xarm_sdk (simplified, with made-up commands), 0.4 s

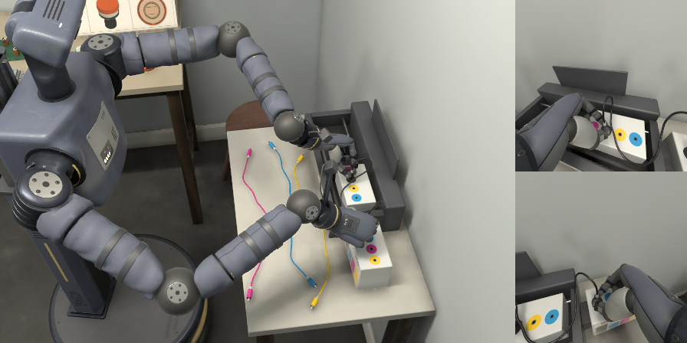R 738 -75 117, 24 53 -82, 92 -39 2, 0, tips 16 36 124, 16 57 126, 7 45 63, -10 43 56, -22 42 51. L 702 85 119, 40 -33 -86, -67 -74 -4, 0, tips 16 -37 124, 16 -58 126, 6 -45 63, -10 -43 56, -22 -42 51. Base. Camera 595 -853 1190, -9 65 -76, 99 10 -3
right.set_servo_cartesian([737.7, -74.8, 117.1, 178.5, -35.2, 68.2])
right.set_gripper_position(0)
right.move_thumb(15.8, 36.2, 123.7)
right.move_index(15.8, 57.1, 125.5)
right.move_middle(6.8, 44.8, 62.5)
right.move_ring(-9.9, 43.2, 55.9)
right.move_little(-22.1, 41.7, 51.4)
left.set_servo_cartesian([702.3, 84.9, 118.6, -177.6, -31.1, -43.7])
left.set_gripper_position(0)
left.move_thumb(16.3, -37.3, 123.7)
left.move_index(15.7, -57.9, 126.1)
left.move_middle(6.4, -45.4, 63.2)
left.move_ring(-10.0, -43.0, 55.9)
left.move_little(-21.7, -41.7, 51.1)
base.move(0.0, 0.0, 0.0)

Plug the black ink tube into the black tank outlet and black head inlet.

right.set_servo_cartesian([737.9, -75.0, 116.0, 178.9, -34.9, 67.9])
right.set_gripper_position(21)
right.move_thumb(17.0, 33.6, 123.9)
right.move_index(16.3, 60.2, 125.8)
right.move_middle(6.7, 44.8, 62.9)
right.move_ring(-10.0, 43.5, 56.3)
right.move_little(-21.2, 41.2, 52.4)
left.set_servo_cartesian([702.5, 82.9, 117.4, -177.9, -30.7, -43.7])
left.set_gripper_position(25)
left.move_thumb(17.2, -34.4, 123.8)
left.move_index(15.6, -61.3, 126.3)
left.move_middle(6.4, -45.4, 63.1)
left.move_ring(-10.0, -43.2, 55.4)
left.move_little(-21.2, -41.6, 51.7)
base.move(-0.2, 0.0, 0.0)
